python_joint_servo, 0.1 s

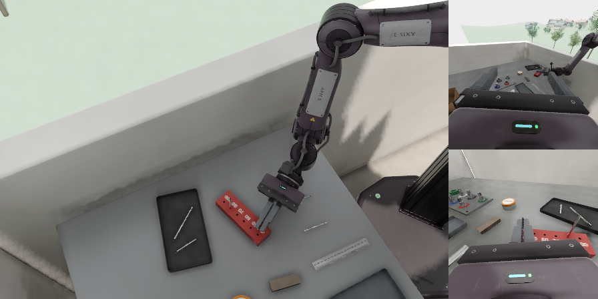R joints 46 73 -122 81 60 -17 -89, 484 -509 885, 96 -11 -27, -11 -99 0, 3. L joints 11 39 5 118 -64 20 -130, 476 104 1209, 30 -95 -7, -95 -30 -2, 110. Torso joints 815. Camera 830 -417 1867, -44 -24 -87, -46 89 -1
right.servo_j([0.806, 1.272, -2.130, 1.409, 1.043, -0.290, -1.548])
right.gripper.move(0.003)
left.servo_j([0.198, 0.679, 0.093, 2.052, -1.115, 0.352, -2.265])
left.gripper.move(0.110)
torso.move(0.815)

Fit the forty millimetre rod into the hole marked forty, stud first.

right.servo_j([0.724, 1.181, -2.117, 1.283, 1.189, -0.311, -1.523])
right.gripper.move(0.000)
left.servo_j([0.199, 0.679, 0.092, 2.051, -1.115, 0.352, -2.266])
